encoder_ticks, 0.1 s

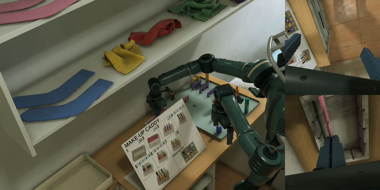R joints 75 64 -88 60 90 -76 -33, 490 -536 77, 0 0 -100, -49 87 0, 2. L joints 102 9 -76 100 -76 103 -86, 351 -32 330, 0 0 -100, 0 100 0, 110. Torso joints 402. Base. Camera 856 904 1362, -16 -78 -61, -95 28 -12
2898,2771,1045,2731,3072,1178,1672,2,3204,2151,1185,3185,1188,3225,1070,110,402,0,0,2048

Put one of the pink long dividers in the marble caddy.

2896,2768,1046,2725,3074,1179,1669,0,3204,2151,1185,3185,1188,3225,1069,110,402,0,0,2048
